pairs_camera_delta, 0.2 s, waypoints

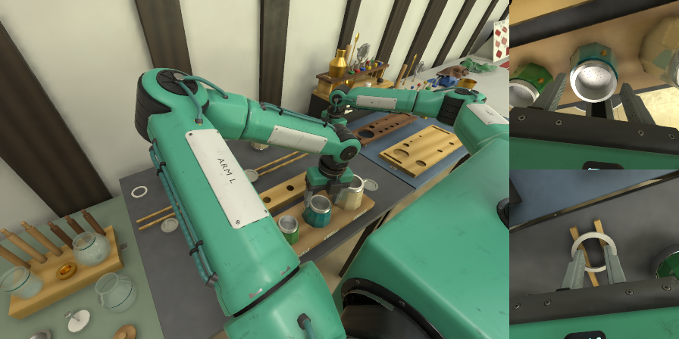R 337 -140 1040, -1 74 67, 44 61 -66, 27. L 196 92 669, -1 74 67, 99 -9 11, 76. Base. Camera 619, 0 -74 -68

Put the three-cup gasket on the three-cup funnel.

R: position x=+1 y=-1 z=+0 rotation rx=+0.3 ry=-0.4 rz=-0.6 grip=+7 | L: position x=+0 y=+0 z=+0 rotation rx=-0.6 ry=+0.1 rz=-0.1 | base forward=+0 left=-1 turn_left=+0.0
